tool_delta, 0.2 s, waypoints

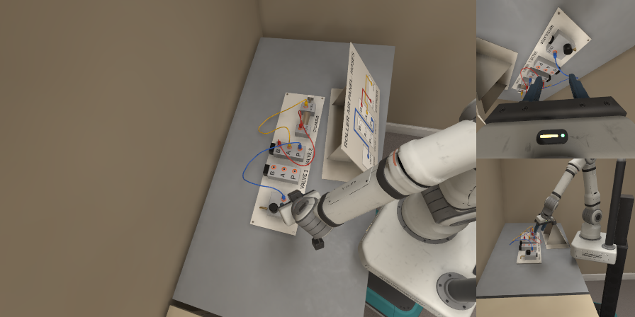R -1 861 254, -21 88 43, -91 -1 -41, 53. Base. Camera 1940, -17 89 42, 98 19 0

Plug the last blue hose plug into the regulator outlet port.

R490501476501503500517 B500500500
